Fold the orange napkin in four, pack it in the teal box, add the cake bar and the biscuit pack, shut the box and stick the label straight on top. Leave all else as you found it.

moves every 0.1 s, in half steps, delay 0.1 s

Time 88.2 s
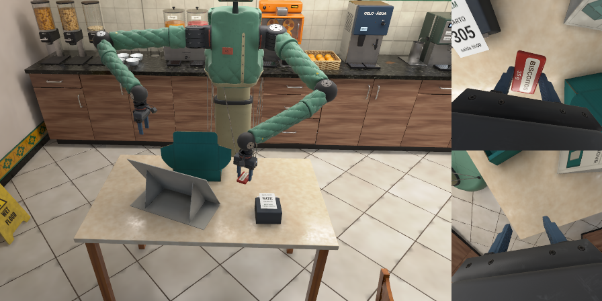C532 R386721647500600500479500402065e318622746 L524752586500600499411500547051e629657647

L517448608503492499500e549484522
L510454605502492501500e538490519
L498462608502490501500e523494512
L482468610500486500500e506502505
L455484607500482500500e477520492
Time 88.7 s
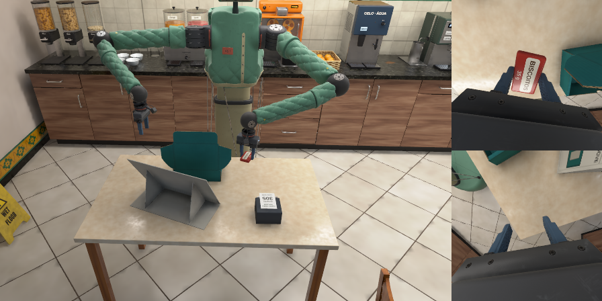C532 R386721647500600500479500402065e318622746 L527739614500600500408500540051e644652653

L429502595502480501500e448534479
L414516569503480499500e426540469
L411522543500482500500e415542469
L404526525500484500500e406544469
L399530514499484502500e397548471
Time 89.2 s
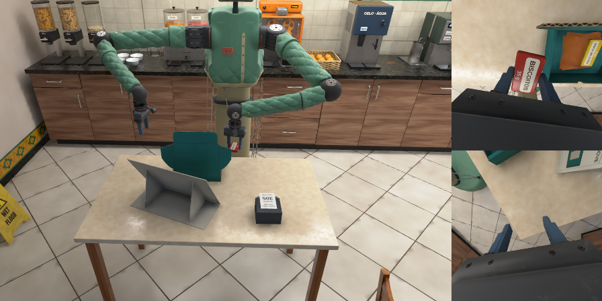C532 R385721647500600500479500402065e318622746 L509740635500600500403500523051e632659649

L389534508499482502500e385548473
L386540504499482502500e381548478
L393544500499484502500
L410552500500486500500
L440560497499490502500
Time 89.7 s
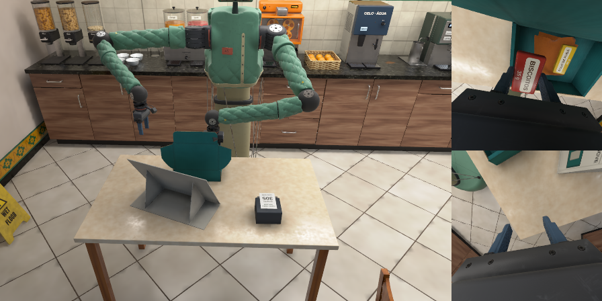C532 R386721647500600500480500402065e318623746 L479751637500600500400500507051e604671643

L469570497e449540510
L491576496e466536513
L499580497e471538516
L503570497
L503556499
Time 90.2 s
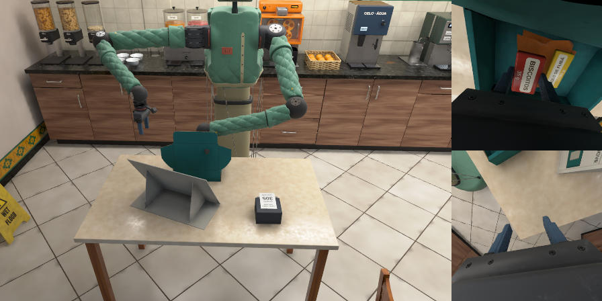C532 R386721647500600500479500402065e318622745 L470771635500600500400500503051e592682646

L502538501
L501524503
L501510503
hold
hold
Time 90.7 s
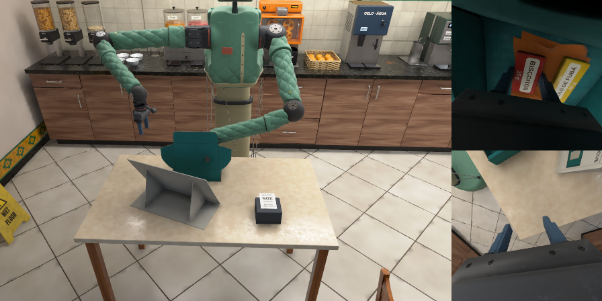C532 R386721647500600500479500402065e318622746 L470781635499600500400499503051e590687648

R503496503500500500476 L504496502500500500513
hold
hold
hold
R502498501
hold
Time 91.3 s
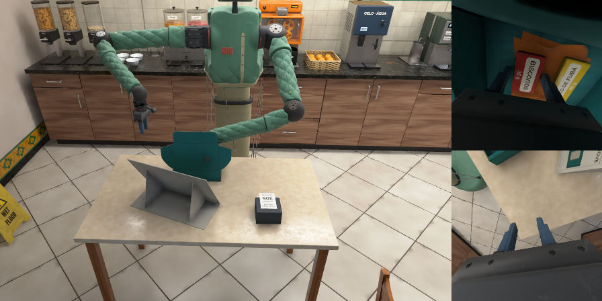C532 R386721647500600500479500402041e318622746 L470781635500600500400500503064e591687648

R504496502 L501494503
R511494496 L501478503498504499500
R516494488499498502500 L502458505498508499500
R525492478499496502500 L503430508500514500500e499462478
R533492471500494500500 L504410511502518501500e503450473
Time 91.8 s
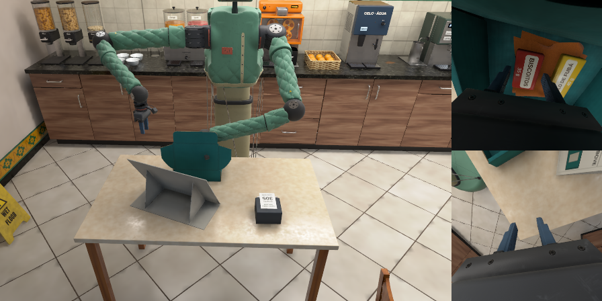C532 R387721645500600500480500402041e319622743 L470777635500600499400500506064e591685647

R539490467500494500500 L506400507500520500500e505446474
R539490467500494500500 L512398508500524500500e512444477
R538490469500494500500 L527400508500536500500e522440479
R536490468500494500500 L548400506501550498500e539430480
R538490469500494500500e521488433 L569402502501560498500e559422485
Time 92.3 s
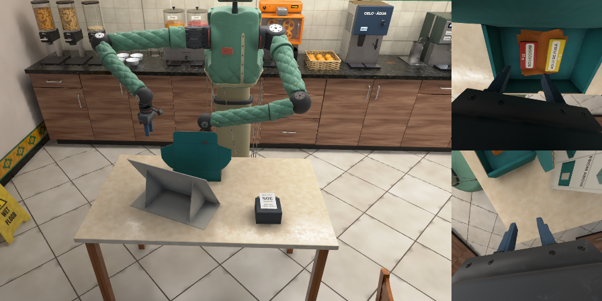C532 R396719636500600500485500401041e322621729 L473752637499600499404500528064e597670641

R538492469500494500500 L583404500500568500500e572416491
R537490466500494500500 L590404499500570500500e578414497
R537492466500494500500 L589406496501570498500e577416504
R536490468500494500500 L576418486501568498500e560430507
R533492471498494499500 L561434472501566498500e551440508
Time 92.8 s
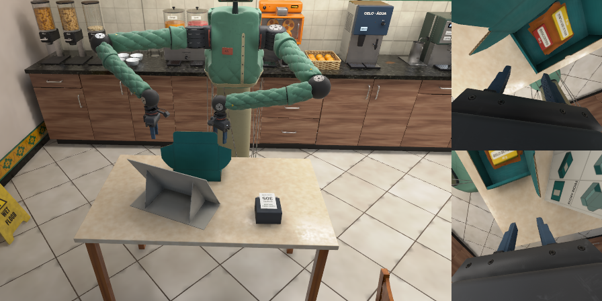C532 R405718627500600500491500400041e327618715 L493727636500600499437500578064e618647639

R529492474498494499500 L544454452501562498500e529456504
R527492475 L527470435500556500500e509468500
R525494478500496500500 L517484427500550500500e495478496
R523494482 L510492432500542500500
R516494489499498502500 L506494452500528500500
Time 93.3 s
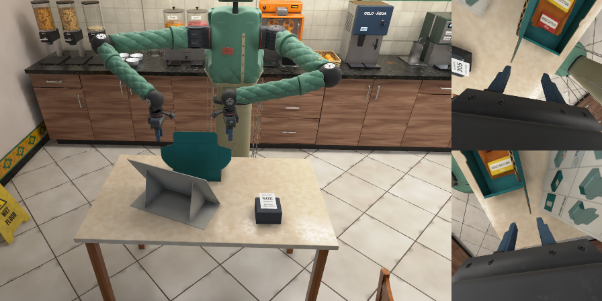C532 R413717619500600500496500400041e331617705 L504716622500600500488500599064e626635641

R511494494 L504494471500518500500
L502496490
L503496499498502499500
L503498503
hold
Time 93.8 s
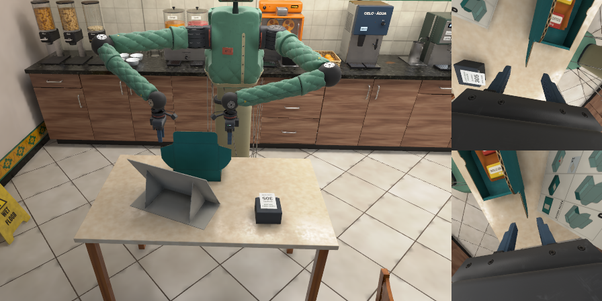C532 R415716617499600500496500400041e332616703 L504716614500600500503500600064e625633640

hold
hold
hold
L502498501
hold
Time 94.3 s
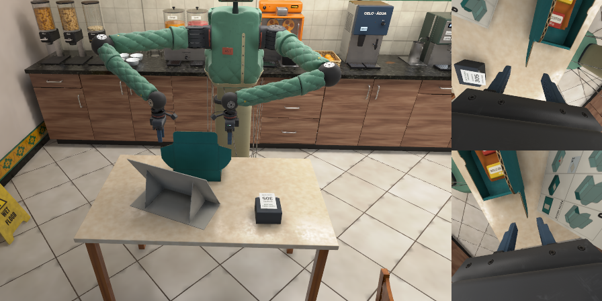C532 R415716617499600500496500400041e333616702 L504716614500600500503500600064e625633640

L503498503
L503498503
hold
R505506504 L501506503
R508520506 L498520505
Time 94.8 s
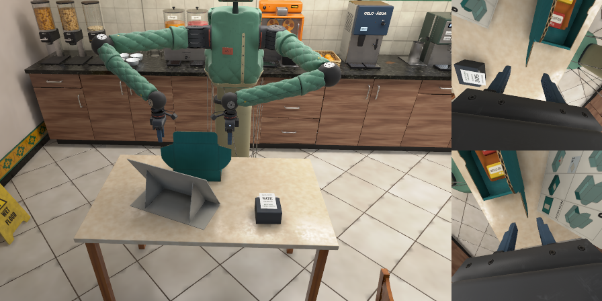C532 R415717617499600500496500400041e333617702 L504717614500600500503500600064e625634640

R508534506498500499500 L498536505497500501500
R506544505 L498546504
R505552504 L498552504e484530497
R504554502e519518467 L498554504
R502546501 L501548503
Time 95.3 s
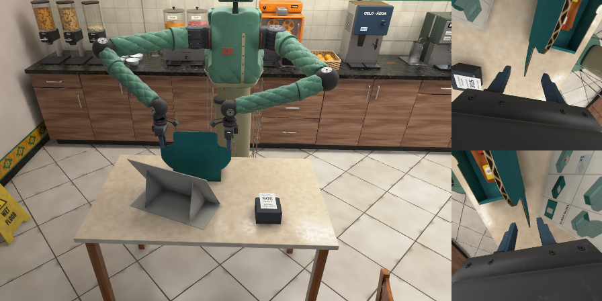C532 R416728618500600499496499400041e334620700 L503728615500600499503501600064e624639640

R502528501 L501532503
R503516503 L503518503
hold
hold
hold
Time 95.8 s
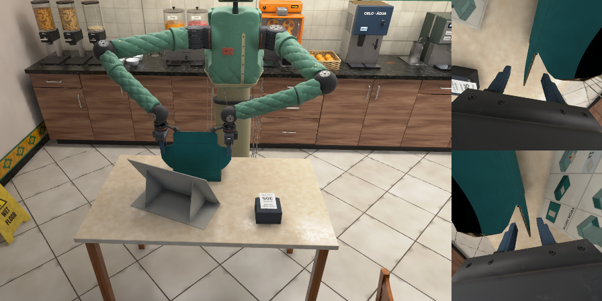C532 R416735618500600499496499400041e335623698 L503735615500600499503501600064e622644640

R501498503
hold
hold
R501498503
hold
hold
